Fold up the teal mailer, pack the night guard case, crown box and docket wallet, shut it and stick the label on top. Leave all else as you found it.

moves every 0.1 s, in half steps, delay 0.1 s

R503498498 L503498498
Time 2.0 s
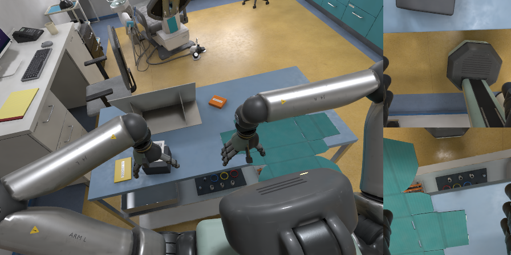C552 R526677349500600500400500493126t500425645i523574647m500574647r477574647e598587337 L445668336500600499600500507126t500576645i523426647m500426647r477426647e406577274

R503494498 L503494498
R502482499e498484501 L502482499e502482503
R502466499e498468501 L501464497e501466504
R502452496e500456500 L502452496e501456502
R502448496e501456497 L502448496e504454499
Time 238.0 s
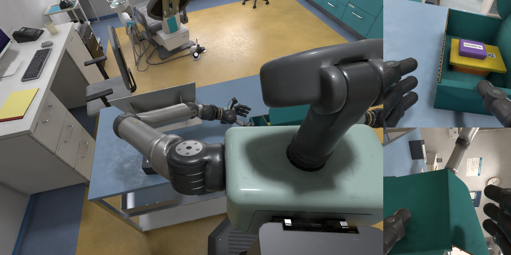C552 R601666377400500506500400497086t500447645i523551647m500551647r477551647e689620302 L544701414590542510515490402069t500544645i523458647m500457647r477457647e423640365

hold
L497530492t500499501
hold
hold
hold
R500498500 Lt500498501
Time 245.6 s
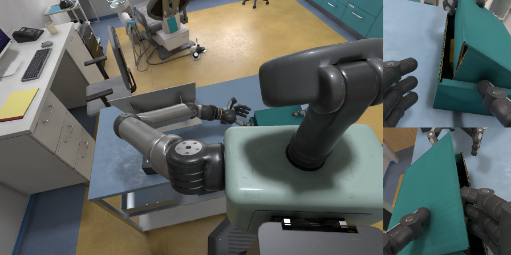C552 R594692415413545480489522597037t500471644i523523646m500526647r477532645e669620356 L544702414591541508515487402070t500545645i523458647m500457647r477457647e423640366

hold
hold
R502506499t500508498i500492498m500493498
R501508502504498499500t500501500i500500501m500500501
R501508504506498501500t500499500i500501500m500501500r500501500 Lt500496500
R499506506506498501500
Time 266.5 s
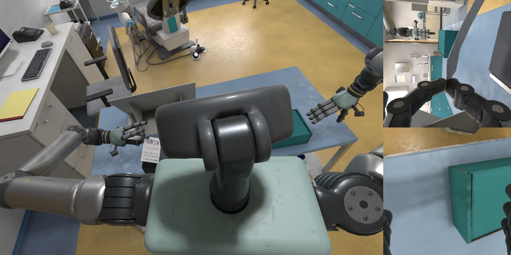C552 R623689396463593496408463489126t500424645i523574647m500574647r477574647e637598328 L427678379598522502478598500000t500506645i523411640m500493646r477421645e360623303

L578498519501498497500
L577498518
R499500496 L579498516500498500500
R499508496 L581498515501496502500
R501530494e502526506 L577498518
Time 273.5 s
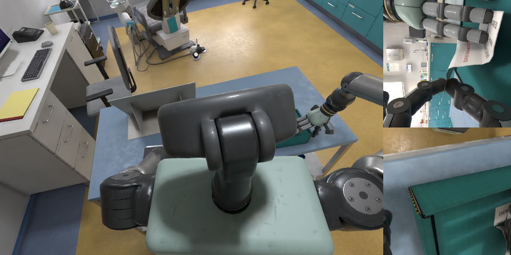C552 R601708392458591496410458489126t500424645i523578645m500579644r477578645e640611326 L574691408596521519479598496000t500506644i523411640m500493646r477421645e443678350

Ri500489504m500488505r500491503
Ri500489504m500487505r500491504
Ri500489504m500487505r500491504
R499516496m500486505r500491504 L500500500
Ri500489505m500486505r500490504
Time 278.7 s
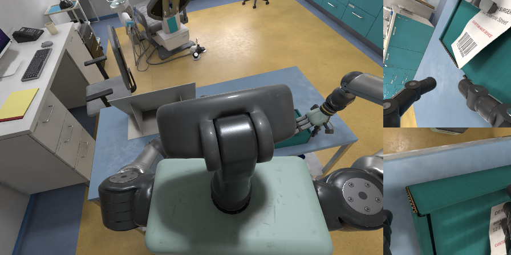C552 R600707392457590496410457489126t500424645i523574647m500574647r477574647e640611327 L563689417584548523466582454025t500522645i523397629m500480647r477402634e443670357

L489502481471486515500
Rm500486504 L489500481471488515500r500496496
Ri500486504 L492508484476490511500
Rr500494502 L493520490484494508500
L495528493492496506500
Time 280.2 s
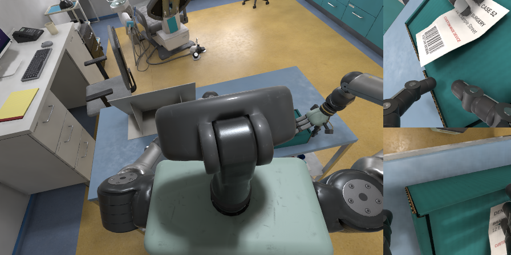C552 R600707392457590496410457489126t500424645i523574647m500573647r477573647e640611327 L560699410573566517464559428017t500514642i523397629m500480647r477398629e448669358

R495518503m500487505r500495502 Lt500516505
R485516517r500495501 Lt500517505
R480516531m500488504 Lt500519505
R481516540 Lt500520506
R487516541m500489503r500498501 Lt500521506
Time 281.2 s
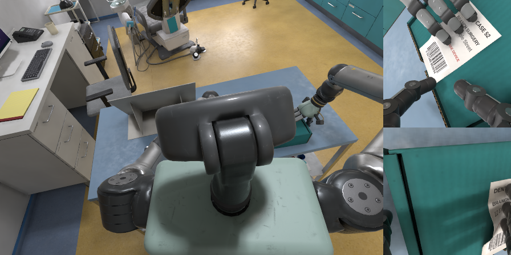C552 R596707405458591495410458488126t500424645i523574647m500573647r477574647e631611340 L560698411573566518464559428020t500517643i523397629m500480647r477397629e448669359

R500516539m500490503 Lt500526505
R501516538i500488504 Lt500526505
R510514529 Lt500527504
R521514513m500490503r500497501
R524514493
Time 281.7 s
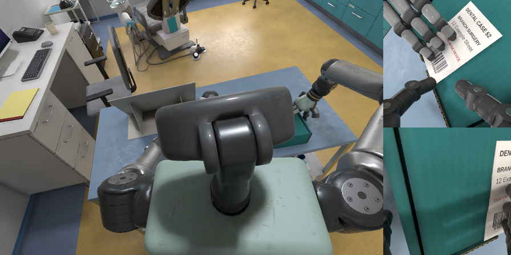C552 R595707414459591495410458488126t500424645i523574646m500573647r477575646e624611347 L560698411573566518464559428021t500519644i523397629m500480647r477397629e448669359

R522512475m500490504
R519512460i500486505r500495502 Lt500526504
R516512453
R512512451i500486505m500489504r500495502
R511514452
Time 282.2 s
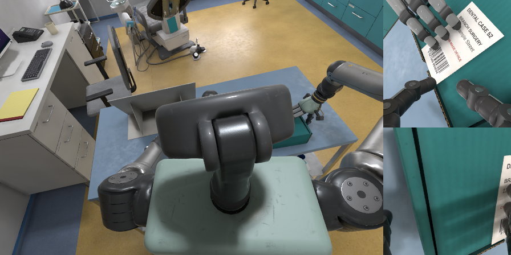C552 R599707409459591496409459490126t500424645i523575646m500574647r477575646e630611341 L560698411573566518464559428023t500520644i523397629m500480647r477397629e448669359

R511514452r500496501
R509514450r500496501
R509514460 Lt500525504
R505516479
hold
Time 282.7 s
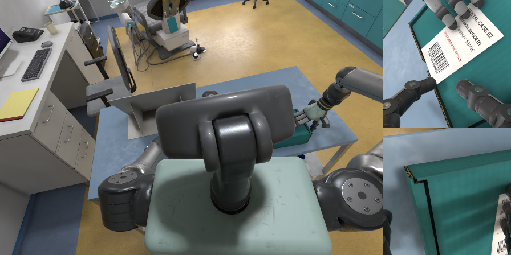C552 R601707399459591497409459491126t500424645i523574647m500573647r477573647e637611332 L560698411573566518464559428023t500520644i523397629m500480647r477397629e448669359

R503516493m500491503
Rr500498501
hold
hold
R505516482i500488504
R506516474r500498501 Lt500524504
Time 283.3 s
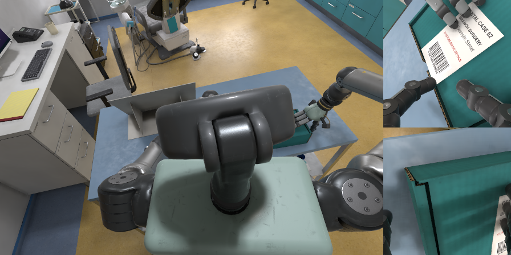C552 R601707399459591496409459491126t500424645i523574647m500573647r477573647e637611332 L560698411573566518464559428023t500520644i523397629m500480647r477397629e448669359

R506516467
R505516468r500498501
R504518478
hold
Rm500491503
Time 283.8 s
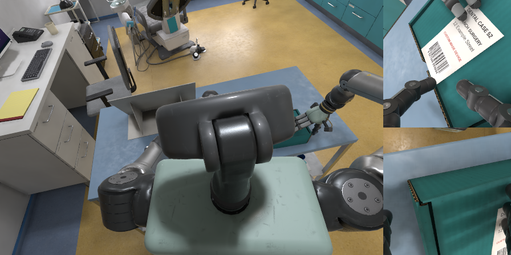C552 R601707395459591497409459491126t500424645i523574647m500574647r477574647e639611328 L560698411573566518464559428023t500520644i523397629m500480647r477397629e448669359

Ri500488504
L496524498
R503516491r500497501 L496508498e496494505
R503516493m500491503 L496490498501502504500
R501516494 L494480495502506506500
L494478492506510508500t500516502
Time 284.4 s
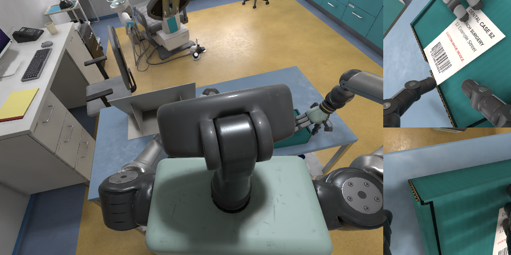C552 R601707395458591496410458491126t500424645i523575646m500575646r477575646e639611328 L560695412572567517463559428033t500530646i523397629m500480647r477397629e448667360

Ri500486504r500496502 L493482493509518513500t500509501
Rm500490503r500496502 L491486497511526519500t500501500
Rr500495502 L489488498512528521500t500486499
Rm500490503 L491488497512528521500t500483498
L491490497512528521500t500484498e521440527
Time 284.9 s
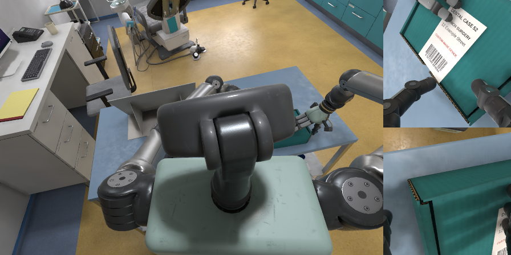C552 R601707395458591496410458490126t500424645i523574646m500574646r477575646e639611328 L558692411565575511443558441041t500538648i523397629m500480647r477397629e451657366

L491490497512526521500t500490498e516432528
Rm500490504 L491490497512526521500e517430525
Ri500486505 L491490497512528521500e522430521
L491490497512528521500e524430518
L491492494512526521500e525436512
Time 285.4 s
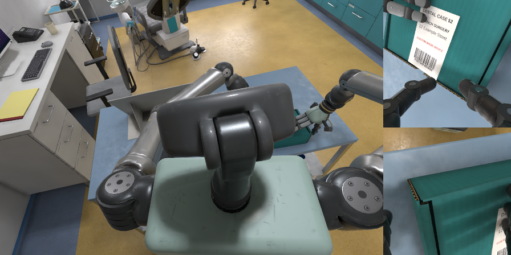C552 R601707395458591496410458490126t500424645i523574646m500574646r477574646e639611328 L555690410550587505418548468026t500523645i523397629m500480647r477397629e456640373

L489492495512526521500e530438509
L492490496511526519500e529440504
Rm500489504 L494494499508516512500e521462503
Rr500495502
hold
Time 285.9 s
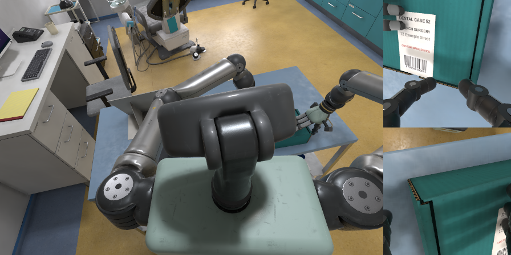C552 R601707395458591496410458490126t500424645i523575646m500574646r477574646e639611328 L553688410537593504408537489025t500523645i523397629m500480647r477397629e462625375

Ri500485505
hold
hold
L498500497
L499500496
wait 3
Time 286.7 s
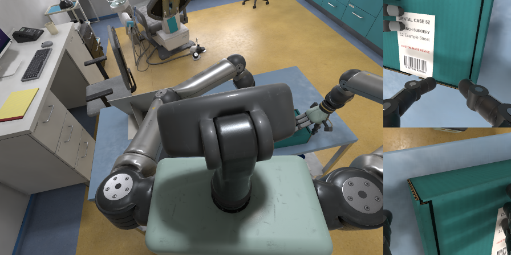C552 R601707395458591496410458490126t500424645i523574646m500574647r477574647e639611328 L553688409537593505408537489025t500523645i523397629m500480647r477397629e462625375

Lt500502501i500501502m500497501r500502502
Lt500515504i500508506m500485503r500508507
Rr500495502 Lt500531505i500518513m500470504r500518513
Lt500545500i500521513m500455500r500525515
Ri500485505 Lt500542496i500515508m500464497r500522512
Lm500474496
Li500507503m500487497
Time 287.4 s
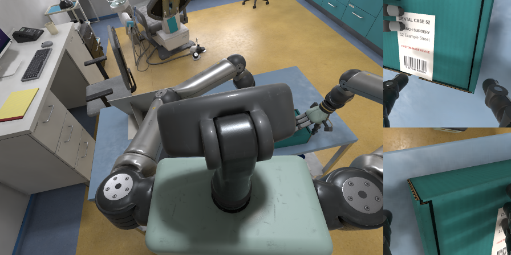C552 R601707395458591496410458490126t500424645i523574647m500574647r477574647e639611328 L553688409537593505408537489103t500560649i523419644m500439650r477420644e462625375

Li500505502m500493498
Lt500504499
L499510498t500502499
L499532498e500502500
L499548498e499510498
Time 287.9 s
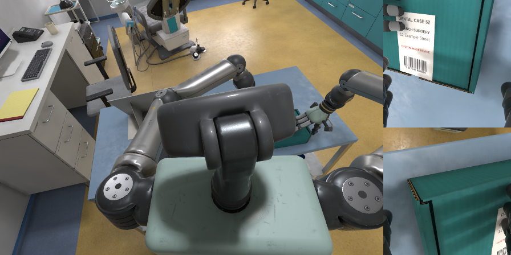C552 R601707395458591496410458490126t500424645i523574647m500574647r477574647e639611328 L553689409537593505408537489126t500575645i523426647m500426647r477425646e462626375

Rr500494502 L497550499e501520497
Rr500494501 L499550498
L498548497
L498542497
Rr500495502 L499532498
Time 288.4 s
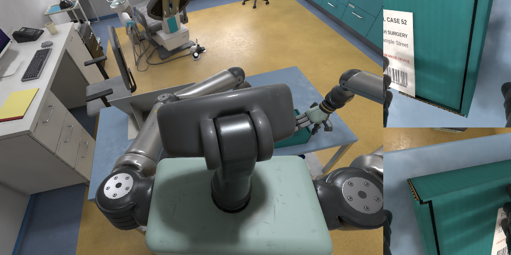C552 R601707395458591496410458490126t500424645i523574647m500574647r477574646e639611328 L553703409537593504408537489126t500575645i523426647m500426646r477425646e461630375

L500522500
L499518498
L498514497
L498512494r500502501
Rr500496502 L500510486i500503501m500502501
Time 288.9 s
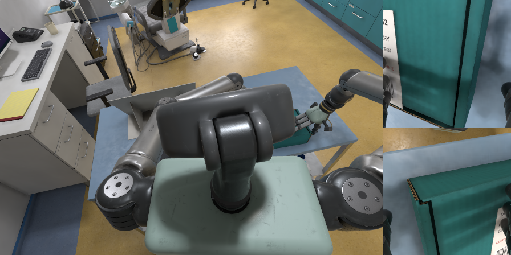C552 R601707395458591496410458490126t500424645i523574647m500574647r477573646e639611329 L553708409538592505408539489126t500575645i523424646m500424646r477424646e461634374

Ri500485504 L500508476r500504501
L501506466i500505502m500504502
Rr500496502 L500506461i500506503m500505502r500505502
L502506460i500507503r500505502
L501506458m500506502
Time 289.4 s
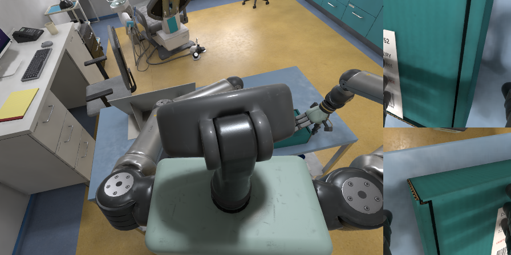C552 R601707395458591496410458490126t500424645i523574646m500574647r477574647e639611329 L554708404539592505409539488126t500575645i523423645m500423645r477424645e458636374

L502506460i500508503m500506503r500505502
Rm500490503 L500506461i500508503m500506503r500505502
L500506471i500508503m500506503r500505502
L497508488i500508503m500507502r500505502
Ri500486505r500496501 Li500508503m500507502r500505502
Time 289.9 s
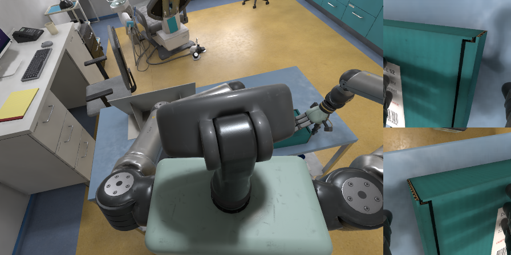C552 R601707395458591496410458490126t500424645i523574646m500574647r477574647e639611328 L555708396539592505409539488126t500576645i523424646m500425646r477426646e457638374

Li500508503
Li500508503
Li500508503
Ri500485505 Li500509503r500504502
R503506493r500497502 L494500495
R504488492 L494482495m500506503
R503472493e499478498 L495466496i500508503
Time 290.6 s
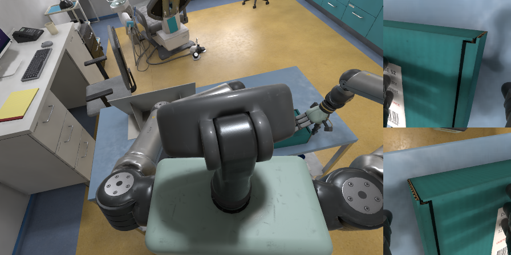C552 R601707395458591496410458490126t500424645i523574647m500574646r477574646e639611329 L555708396539592505409540488126t500575645i523425646m500426646r477426647e456638374

R499460496r500499500 L499456498i500504502m500501501r500499500
R503452498i500497501m500504499r500502499 L493452497i500496499m500497499r500497499e503460508
R512450499i500509497m500508498 L482452495i500493498m500496498e490450510
R526448502i500513496m500508497 L468448495m500496498r500498499e471444510
R545444506m500505498 L449444493i500496498e451438509
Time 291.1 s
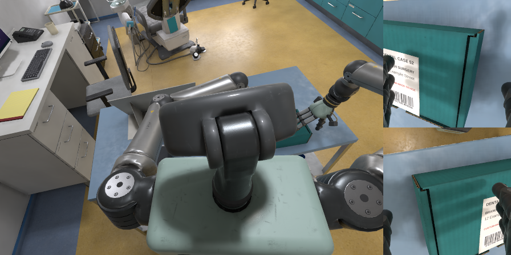C552 R603697394462592496408462489126t500424645i523562651m500569649r477573647e640605326 L553697395537593504408537489126t500575645i523430648m500429648r477427648e456629376

R557444505 L439442493500500500500e445432508
R559442506i500503499 L437442492e440440504
R561442504 L436442491e437438497
R559440506m500501500e480468521 L436442491e442442493
R561438507e471456529 L436438491e443436488
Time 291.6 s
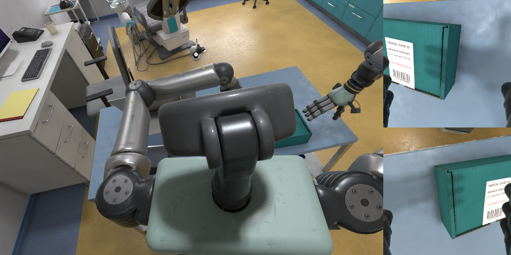C552 R617683396462592496408462489126t500424645i523573647m500573647r477573647e639599326 L539683394537593505408537489126t500575645i523426647m500426647r477426647e439612377

R558442507e464454536 L437442490e445446484
R546454503e466464533 L448456492
R520476501 L475478495500500500500
hold
hold
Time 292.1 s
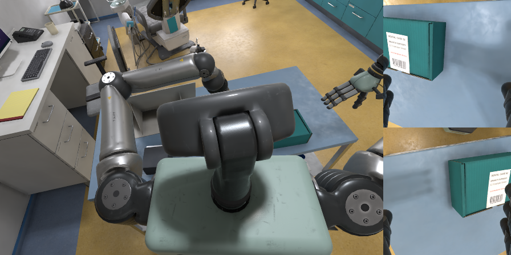C552 R632669398462592496408462489126t500424645i523574647m500574647r477573647e633589331 L524669392537593504408538489126t500575645i523426646m500426647r477426647e426601374

hold
hold
hold
R494498495 L493498497
L494498499
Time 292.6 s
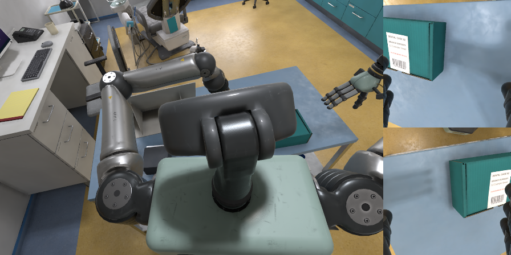C552 R632669398462593496408462489126t500424645i523574647m500574647r477573647e633589331 L525669392537593504408537489126t500575645i523426646m500426647r477426647e426601374

hold
hold
R496498498
hold
hold
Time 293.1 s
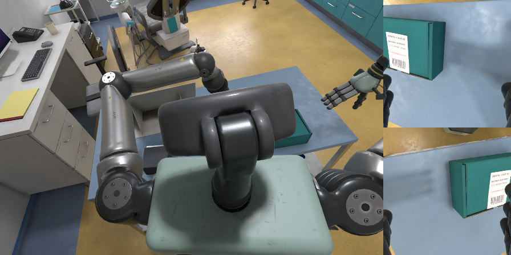C552 R632669398462593496408462489126t500424645i523574647m500574647r477573647e633589330 L524669392537593504408537489126t500575645i523426646m500426647r477426647e426601374

hold
hold
hold
hold
hold
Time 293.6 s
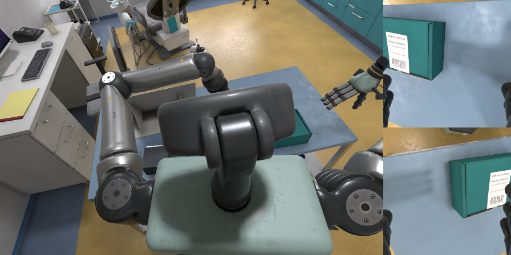C552 R632669398462593496408462489126t500424645i523574647m500574647r477573647e633589330 L524669392537593504408537489126t500575645i523426646m500426647r477426647e426601374

done
